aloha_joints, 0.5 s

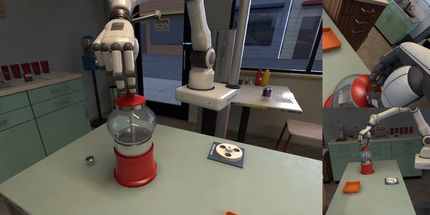R joints 1 18 91 22 55 -75, 698 103 314, 1 5 -100, 76 64 4, 22, tips 21 45 176, 33 89 177, 8 87 175, -14 61 80, -32 59 73. Torso joints 589. Base. Camera 1019 505 450, -70 -61 -38, -65 76 -1
[0.023, 0.312, 1.585, 0.388, 0.958, -1.313, 0.16, 0.021, 0.045, 0.176, 0.033, 0.089, 0.177, 0.008, 0.087, 0.175, -0.014, 0.061, 0.080, -0.032, 0.059, 0.073, 0.589, 0.000, 0.000, 0.000]

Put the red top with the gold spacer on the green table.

[0.023, 0.313, 1.586, 0.387, 0.958, -1.314, 0.27, 0.021, 0.038, 0.177, 0.034, 0.095, 0.178, 0.009, 0.096, 0.178, -0.014, 0.058, 0.092, -0.030, 0.056, 0.084, 0.589, 0.000, 0.000, 0.000]
